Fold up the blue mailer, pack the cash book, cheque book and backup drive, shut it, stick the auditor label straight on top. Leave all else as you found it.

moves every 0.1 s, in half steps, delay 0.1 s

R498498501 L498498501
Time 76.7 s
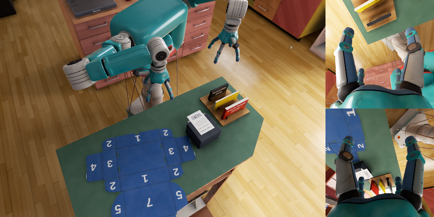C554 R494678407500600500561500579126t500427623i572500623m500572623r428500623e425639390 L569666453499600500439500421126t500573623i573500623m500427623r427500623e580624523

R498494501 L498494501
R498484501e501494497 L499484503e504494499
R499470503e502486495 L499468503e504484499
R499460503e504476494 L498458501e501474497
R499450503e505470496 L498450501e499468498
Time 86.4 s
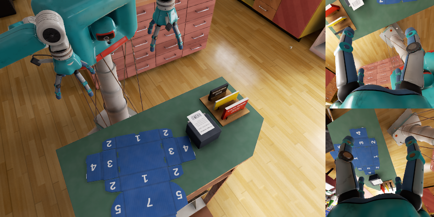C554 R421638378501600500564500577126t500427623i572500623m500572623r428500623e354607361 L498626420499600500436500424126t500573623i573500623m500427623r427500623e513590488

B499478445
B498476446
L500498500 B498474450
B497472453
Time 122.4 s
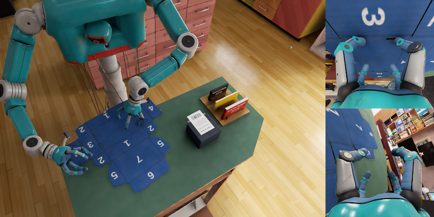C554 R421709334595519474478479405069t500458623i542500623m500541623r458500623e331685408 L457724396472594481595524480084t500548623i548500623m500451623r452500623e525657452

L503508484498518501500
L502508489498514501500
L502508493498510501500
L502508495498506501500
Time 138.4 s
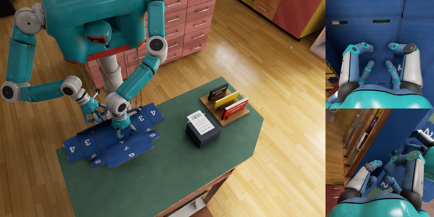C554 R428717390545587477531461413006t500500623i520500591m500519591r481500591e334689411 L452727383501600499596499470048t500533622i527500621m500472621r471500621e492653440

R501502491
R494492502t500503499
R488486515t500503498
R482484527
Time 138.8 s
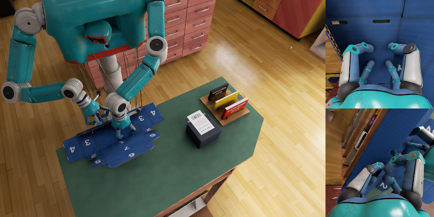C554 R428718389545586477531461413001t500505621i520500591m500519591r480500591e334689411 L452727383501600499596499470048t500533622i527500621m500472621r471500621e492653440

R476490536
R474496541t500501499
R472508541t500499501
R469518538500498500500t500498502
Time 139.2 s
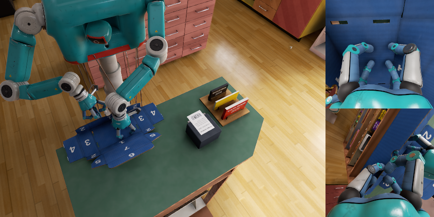C554 R424716396545586477531461413000t500507619i520500591m500519591r480500591e330689414 L452727383501600499596499470048t500533622i527500621m500472621r471500621e492653440

R458518519493470498500t500494503
R446510496482434496500t500494503e402418481
R439506483475414496500
R440504480475412496500
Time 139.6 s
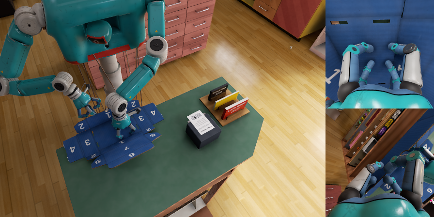C554 R415719401551584482550455426004t500502622i520500591m500519591r480500591e316682416 L452727383501600499596499470048t500533622i527500621m500472621r471500621e492653440

R449502475477418495500
R456502471479424495500
R462502469479430495500
R462500469479430495500
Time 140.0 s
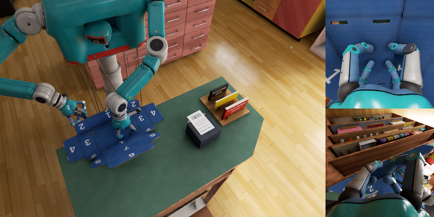C554 R404720397558581501579444476005t500500623i520500591m500519591r480500591e304658409 L452727383501600499596499470048t500533622i528500621m500472621r471500621e492653440

R462502471479430495500
R474500479486448496500r500500501
R489500493495474498500
hold
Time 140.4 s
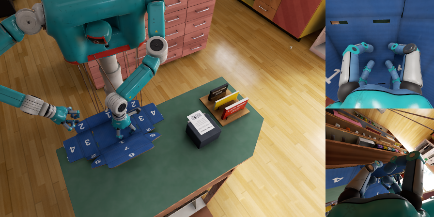C554 R396720391557581516578441522005t500500623i520500591m500519591r480500591e303649405 L452727383501600499596499470048t500533622i528500621m500472621r471500621e492653440

hold
R500498500
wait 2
R501500497
hold
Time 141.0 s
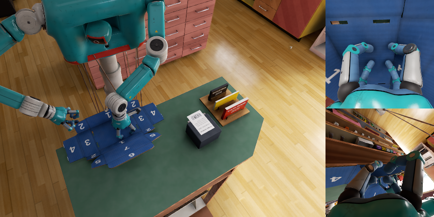C554 R396720391556581518577441524005t500500623i520500591m500519591r480500591e303649405 L452727383501600499596499470048t500533622i528500621m500472621r471500621e492653440

hold
R501500496
R502502480500496500500
R505504465500494500500
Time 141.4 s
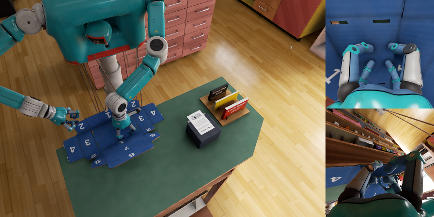C554 R396721391556581518577441524005t500500623i520500591m500519591r480500591e303649405 L452727383501600499596499470048t500533622i528500621m500472621r471500621e492653440

R508498463
R510490469501498502500
R515486471503492508500
R522482467503486516500
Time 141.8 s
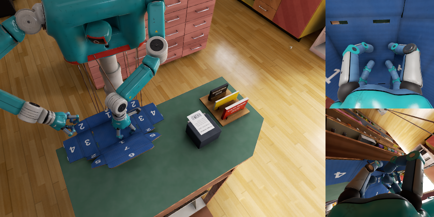C554 R398720384555581520576441527006t500500623i520500591m500519591r480500591e307651402 L452727383501600499596499470048t500533622i528500621m500472621r471500621e492653440

R532480465503484520500
R540480469501486521500
R546482480499490522500t500501499
R552482492499494522500
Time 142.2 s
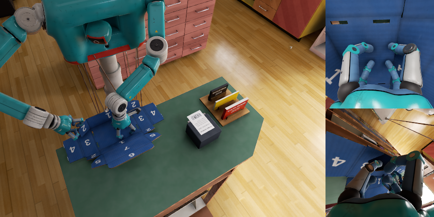C554 R404717378542587527580451534007t500499624i520500591m500519591r480500591e318652393 L452727383501600499596499470048t500533622i528500621m500472621r471500621e492653440

R555486506498498520500t500502499
R553492520497502516500
R544498536498504511500t500503499
R534502550500506506500
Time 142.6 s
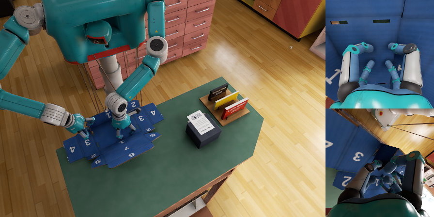C554 R415714379528592526586463536006t500499624i520500591m500519591r480500591e331652386 L452727383501600499596499470048t500533622i528500621m500472621r471500621e492653440

R520508557t500502499
R509516556502502499500
R504512535t500501499
R500498506
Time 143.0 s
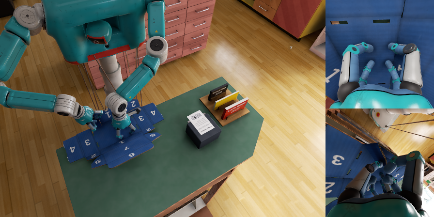C554 R420716390526593526588466534004t500501623i520500591m500519591r480500591e335655386 L452727383501600499596499470048t500533622i528500621m500472621r471500621e492653440

R495476479
R484454459t500499500
R466444457
R452450459501500497500t500499501
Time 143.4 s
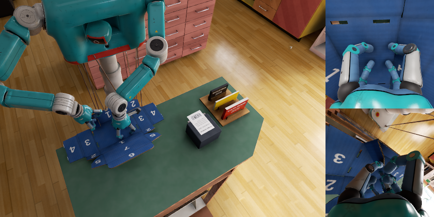C554 R419712387527593526588465533004t500501622i520500591m500519591r480500591e333653385 L452727383501600499596499470048t500533622i528500621m500472621r471500621e492653440

R461476444502498489500t500499501
R478504423504498480500
R486518412506498475500
R490522410506496475500
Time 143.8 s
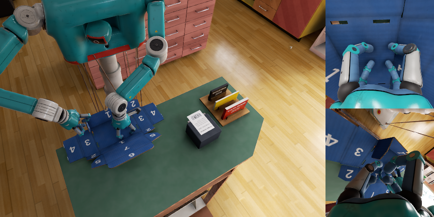C554 R411706375534590527584458533005t500500623i520500591m500519591r480500591e326649387 L452727383501600499596499470048t500533622i528500621m500472621r471500621e492653440

R498526408503496473500
R505530405503496473500
R508528406504498475500
R506526413503498478500
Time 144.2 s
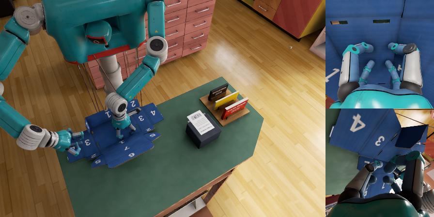C554 R411712356550580532573441534005t500500623i520500591m500519591r480500591e332656387 L452727383501600499596499470048t500533622i528500621m500472621r471500621e492653440

R507530434502498482500
R509536459501498485500
R509538476500500487500
R510540480501500489500
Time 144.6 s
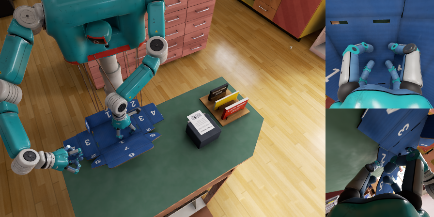C554 R413718342560571535563430533005t500500623i520500591m500519591r480500591e348661385 L452727383501600499596499470048t500533622i528500621m500472621r471500621e492653440

R516536486501500491500
R532522508
R538506523
R519492523500500500500
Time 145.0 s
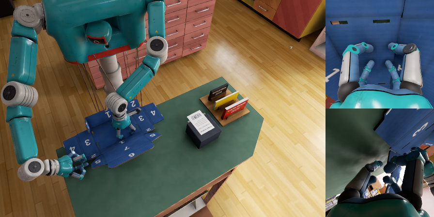C554 R418725340565567536558426533005t500500623i520500591m500519591r480500591e360664385 L452727383501600499596499470048t500533622i528500621m500472621r471500621e492653440

R498482518500502500500e446498504
R488476521498510505500
R488472527494514508500
R493466536486512513500
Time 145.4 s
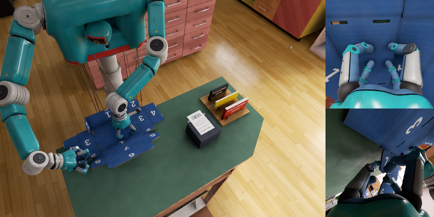C554 R419722345565568533561427532006t500500623i520500591m500519591r480500591e348665386 L452727383501600499596499470048t500533622i528500621m500472621r471500621e492653440

R504464543475508519500
R520464546471500525500
R534468543469494528500
R546476535472490529500t500502499
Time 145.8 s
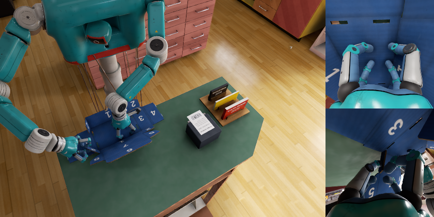C554 R420716353556581517572442539007t500499624i520500591m500519591r480500591e333658387 L452727383501600499596499470048t500533622i528500621m500472621r471500621e492653440

R552486528475490526500
R558500516479494518500
R561512504478500510500t500503498
R555524494478514503500
